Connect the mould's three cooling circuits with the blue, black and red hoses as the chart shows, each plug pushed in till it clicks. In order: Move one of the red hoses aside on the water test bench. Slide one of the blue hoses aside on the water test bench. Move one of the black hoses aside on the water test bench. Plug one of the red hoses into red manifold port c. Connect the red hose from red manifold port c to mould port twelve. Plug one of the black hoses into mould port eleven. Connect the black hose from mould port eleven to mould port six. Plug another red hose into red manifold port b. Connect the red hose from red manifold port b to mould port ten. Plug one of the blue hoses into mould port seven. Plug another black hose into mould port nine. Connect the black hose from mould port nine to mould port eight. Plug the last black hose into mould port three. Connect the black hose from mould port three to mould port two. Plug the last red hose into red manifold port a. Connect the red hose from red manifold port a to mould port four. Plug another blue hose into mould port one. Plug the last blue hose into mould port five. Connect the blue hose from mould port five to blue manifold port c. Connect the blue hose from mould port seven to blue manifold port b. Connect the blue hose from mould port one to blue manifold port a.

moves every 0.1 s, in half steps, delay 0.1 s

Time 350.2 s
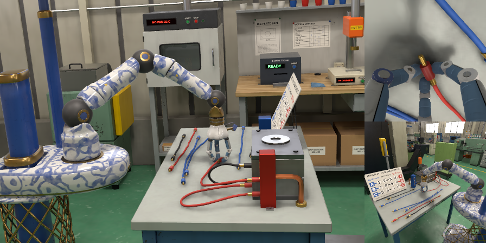C515 R523670721500600500508500400017t500485645i517509646m486507646e454564726

R481504509500494500500
R488500505
Ri487495494m508500497
hold
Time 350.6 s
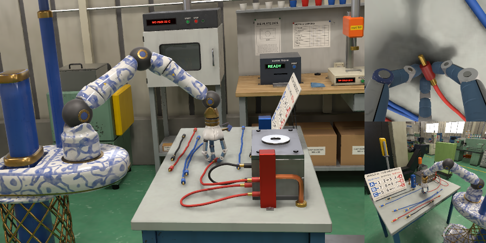C515 R521671722501600500511500401017t500485645i517509646m487508645e453563727

R501500499
Rt501502500i490496496m506500498
Rt500501500i497499499m502500499
Rt500499500i501500500m499500500
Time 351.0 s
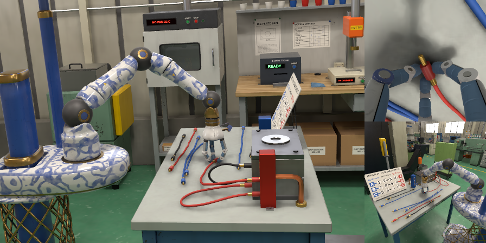C515 R521671722500600500510500401017t500485646i518510647m486508646e453563727

Ri501501500m499501500
Rt500498500i501501500m498501500
Rt500497500i502501500m498502500
Rt500492500i505503500m495504500
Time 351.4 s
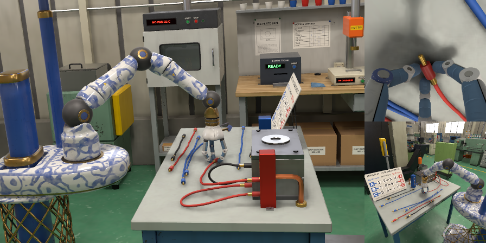C515 R521671722500600500510500401022t500483646i519510647m484508646e453563727

Rt500487500i509506499m491505500
Ri509506500m492505501
Rt500494501i505504500
Ri500500501
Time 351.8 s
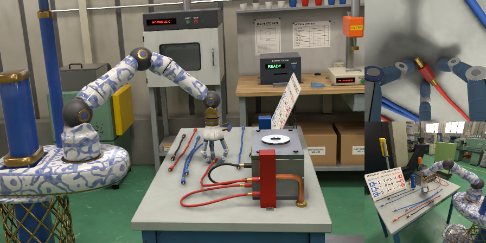C515 R521671722500600500510500401043t500471646i528516646m476514646e453563727

Ri497499500
R500498500t500497500i500500501m496502500
R500482500i501501500
R497464500500502500500
R489462497504512499500
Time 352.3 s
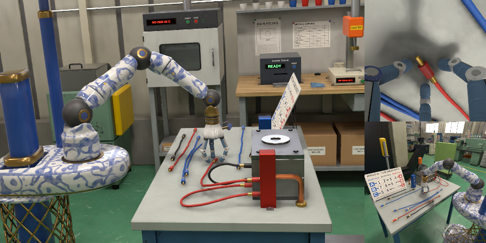C515 R521667722501600500510500400047t500468647i527516647m473516647e452561726

R482472495508522500500
R476482495511528500500
R473488495511530500500
R473490495511530498500
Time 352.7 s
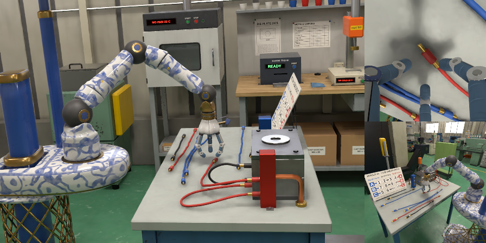C515 R516662721502600508490508401048t500468647i528516647m472516647e448554724

R475492493511530498500
R476492495510528499500
R480494496508522500500
R486496497506516500500
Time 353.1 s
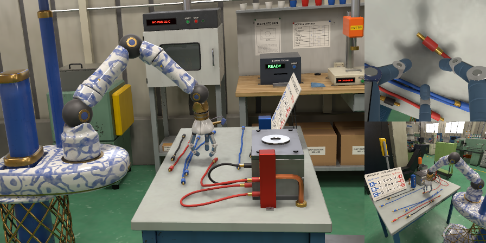C515 R511661720505599514470515406048t500468647i528516647m472516647e444549721

R492496497504510502500
R496498498
R499500499500502500500
hold
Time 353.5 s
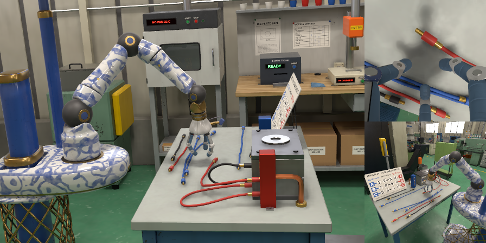C515 R510661720506599516466517408048t500468647i528516647m472516647e444548720

hold
R518508499500502500500
R538516497500504500500
R548524496500504500500
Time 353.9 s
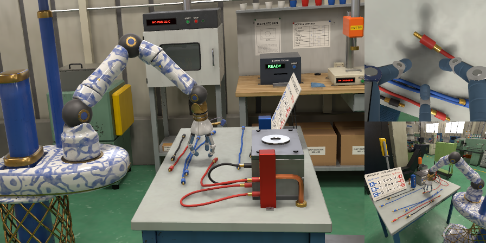C515 R514662719506599516464517408048t500468647i528516647m472516647e447551721

R545528496501504499500
R528526498501504499500
R509520498e511518506
R499510499
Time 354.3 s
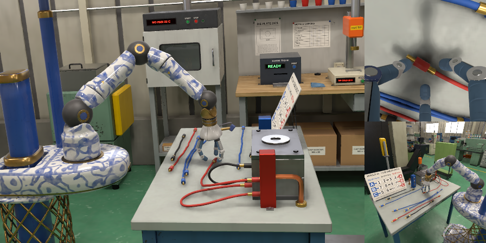C515 R520668719506599516462517409048t500468647i528516647m472516647e452557721

R500502500
hold
R500500500
hold
R500504500
R501510501
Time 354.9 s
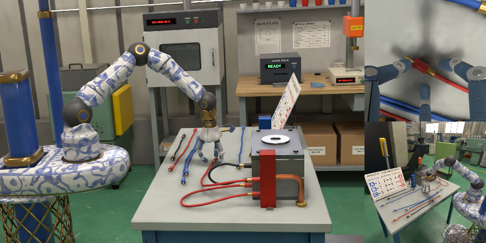C515 R520668719507598516462517409048t500468647i528516647m472516647e452558722

R501512501
R500508500
R499506499
R499506499t500501500
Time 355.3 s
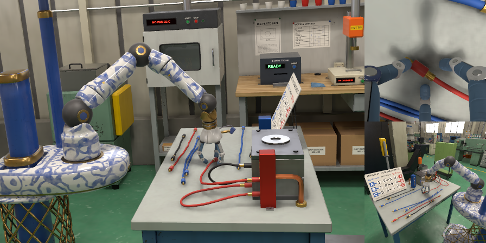C515 R520670719507598516462518409049t500467647i528516647m472516647e453558722

hold
R499506499t500502500
hold
R499508499i500499500
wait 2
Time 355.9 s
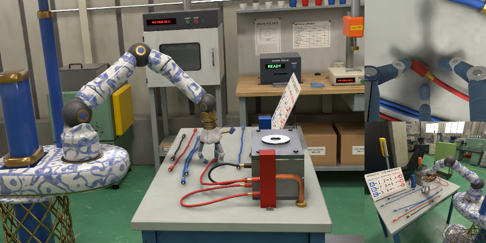C515 R520670719507598517462518409048t500467647i528516646m472516646e453558721

Rt500503500
hold
hold
Rt500503500
Ri500500501m500501501
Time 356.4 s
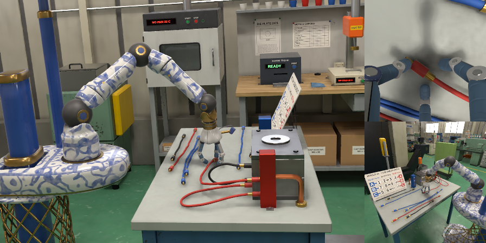C515 R520670719507598517462518409048t500467647i528516646m472516646e453558721

R499506499500500500500t500501499i495498500m505498500
R499506499503500500500i491495500m509495500
R499508499504500499500i489494500m511494500
R499506499504500499500t500499500i490494500m510494500
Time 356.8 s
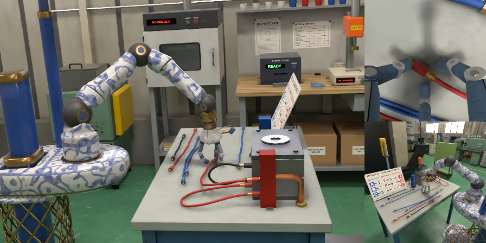C515 R520670719508598519462520410038t500467646i521512646m479512646e453558720

R499506499504500499500i490494500m510495500
R499506499506500497500t500501500i499500499m501500499
R499504499506500497500t500504499i498499498m502499498
R499504499506500500500t500508498i495498496m505498496
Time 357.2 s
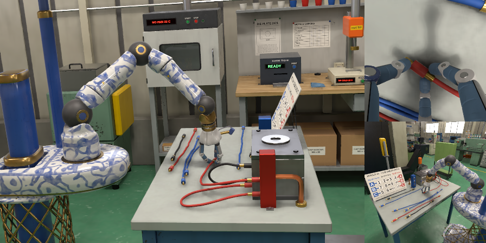C515 R520670719510597523462525411028t500467646i515508645m485508645e454556718

R499502499504500499500t500508498i493497496m506496496
R497502497506500497500t500508498i493496497m506496497
R497502497509500498500
R499500499513498496500
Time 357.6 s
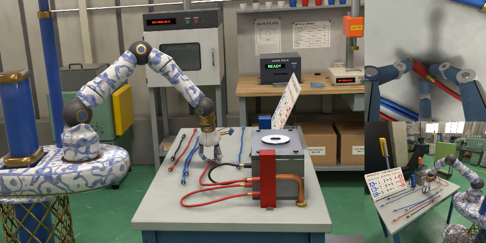C515 R520671719511595527463530412023t500470645i512508644m487507644e455555715

R499498499517498492500
R499498496523500490500i495495497m506497497
R497498494529500490500
R497498494530500489500
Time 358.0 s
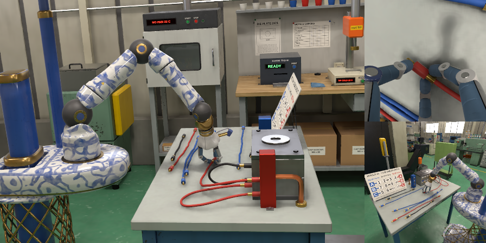C515 R520670719517589543466546418023t500470646i512508645m488507644e457553704

R497498494532500487500
R497500494533500486500
R497500494535500487500t500505499i493497497
R497500494535500487500m506498498
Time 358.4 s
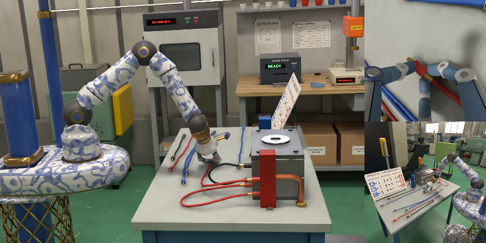C515 R520670718525574562471567432017t500476644i512505644m488505643e461555692

R497500494533500486500i493499497
R497500494535500484500e525536456
R497498494532500487500
R499498496527500488500
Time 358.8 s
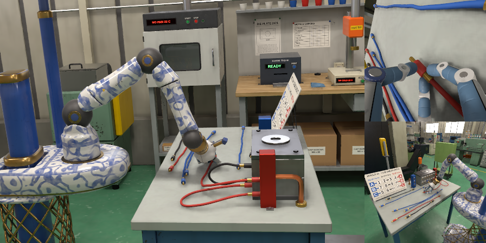C515 R519669717532554578479584450016t500478644i512505644m488505644e466562682

R500498497522500491500
hold
hold
hold
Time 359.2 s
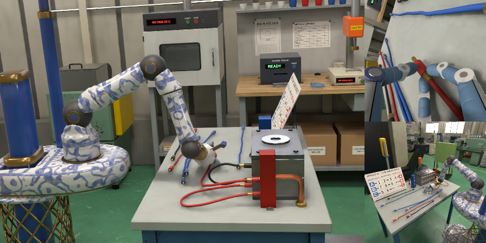C515 R519669717534546582483589458016t500478644i512505644m488505644e468565678

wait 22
Rt500502499i492497496m508497496
Rt500509497i484493491m516493491e498498486
Rt500512495i481491488m519491488e496498469
Ri481492488m519492488e494496464
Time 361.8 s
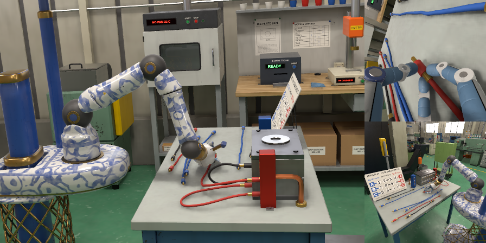C515 R520669717534546582483589458011t500482642i511502643m489503643e468565675

R500496500t500506497i481494488m519493488
R500494500
R500492500i480494488m519494488
R499490499
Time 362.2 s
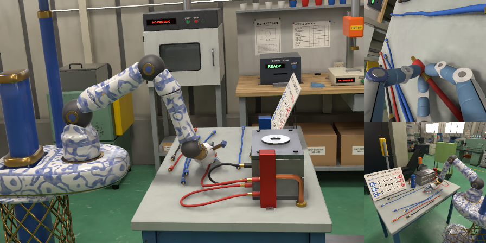C515 R520668717534545582483589458009t500484642i511502643m489502643e467564673

R499486499
R500484500i480495488
R500484497499504501500t500505498
R500486494494508503500
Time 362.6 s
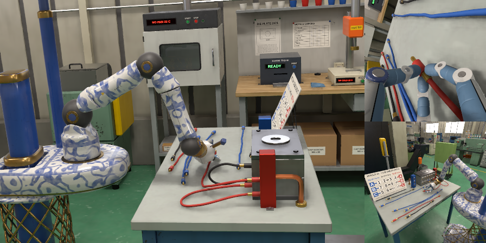C515 R519665717534546582482589458009t500484642i511502643m489502643e465561673

R499482490493512504500m520495488
R500478489491516505500
R501472486487522507500
R501468483486526508500
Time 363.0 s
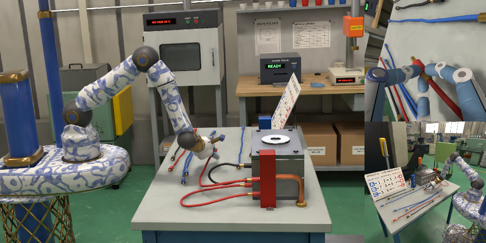C515 R520661714541552575475586455009t500484642i511502643m489502643e460553676

R498464480485528511500
R499460479484530512500i479496487
R502460479484532512500t500504498m520495487
R501460477484532515500
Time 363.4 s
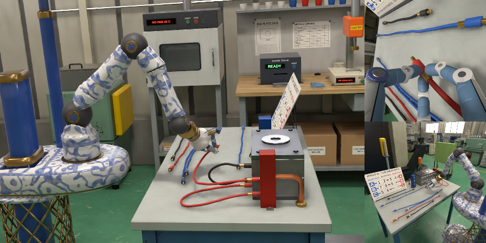C515 R520653709551563558458578453009t500484642i511502643m489503643e448541681

R501464475485532516500
R503470473487532515500
R503480468487532515500
R503490462487532518500
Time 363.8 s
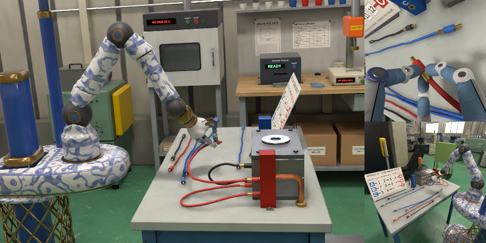C515 R520647703555574538439567459009t500484642i511502643m489503643e438533684

R505494458491534517500m521496487
R505498455494534514500
R505500452494536511500
R504498451495538510500i478496487
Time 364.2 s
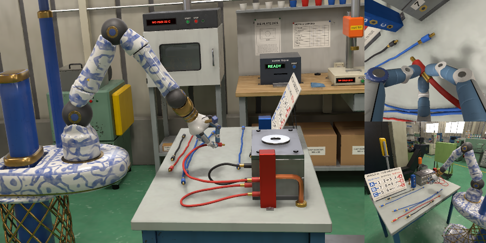C515 R521646693554582520423557473009t500484642i511502643m489503643e436532685

R504498451497538508500
R504500451497536506500
R504502445499538501500i478496486
R504504442499536499500
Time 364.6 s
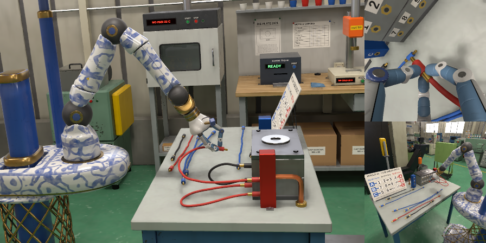C515 R522646681553585504415553495009t500484642i511502643m489503643e436532689

R501510453499524496500t500503499e505502452
R501504469499512493500e494498399
R498496472498508491500e487500403
R497496476498506491500
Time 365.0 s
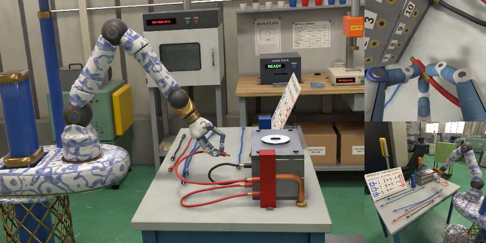C515 R523646671556583494418556508009t500484642i511502643m489503643e435532674

R502496479499506490500i477496486m522496487
R502498476500506492500
R501502472499506487500
R503510462495504477500m522495486
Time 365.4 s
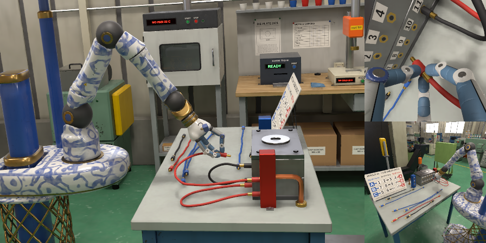C515 R523646666561579490422562511009t500484642i511503643m489503643e434534662

R507516458496500466500t500502499
R515524470496496460500
R520534484496496460500i477496485
R523542495494496464500
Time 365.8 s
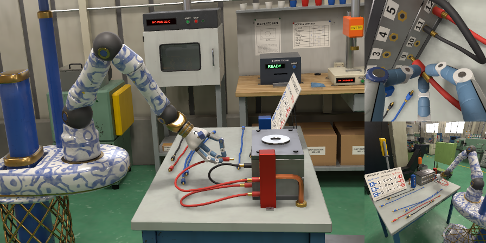C515 R526650658578561488440579509009t500484642i511503643m489503643e437548639

R523546498496496469500
R521548499498498477500
R520546498498498486500
R516540499
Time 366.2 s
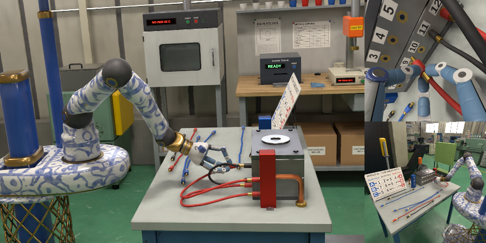C515 R531658658589544488457590506009t500484642i511503643m489503643e445567629

R511528498
R504514499
R500506500500500500500t500502499m523496485
hold
